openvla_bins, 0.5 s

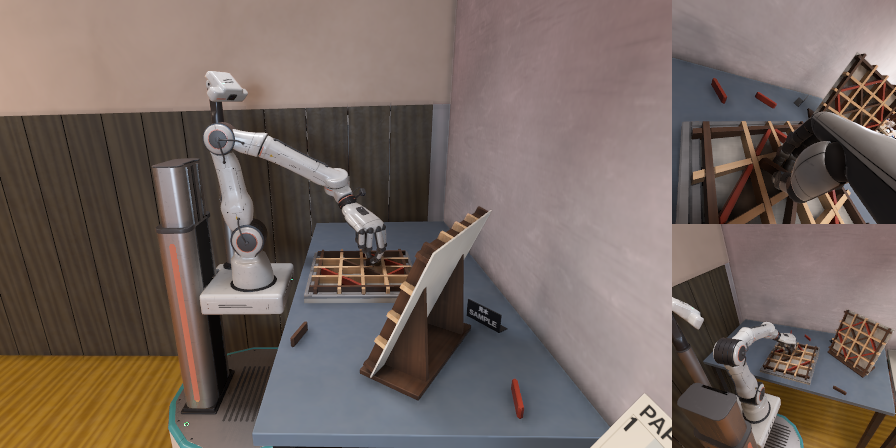R 125 113 1302, 8 97 25, 66 13 -74, 5, tips 21 53 176, 34 79 178, 9 79 177, -14 61 79, -31 60 72. Base. Camera 554, -3 -96 -29

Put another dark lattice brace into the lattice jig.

129 128 129 127 128 129 11 126 112 134 129 136 131 129 136 131 128 128 128 128 128 128 128 128 128
